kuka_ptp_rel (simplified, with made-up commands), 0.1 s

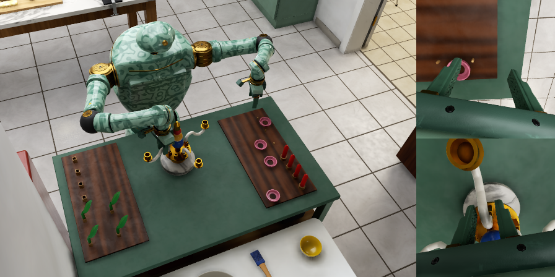R joints 115 24 -78 91 -132 134 94, 544 -99 147, 0 -2 -100, -97 -26 0, 28. L joints 115 87 -77 125 -128 135 -117, 395 398 123, 0 0 -100, -96 27 0, 70. Torso joints 176. Base. Camera 1548 -370 1509, -57 27 -78, 38 92 4

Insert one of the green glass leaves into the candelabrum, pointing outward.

R: PTP_REL {A1 2.52, A2 0.63, A3 -0.98, A4 -1.28, A5 1.53, A6 0.67, A7 -4.95}
R: GRIP(54.2)
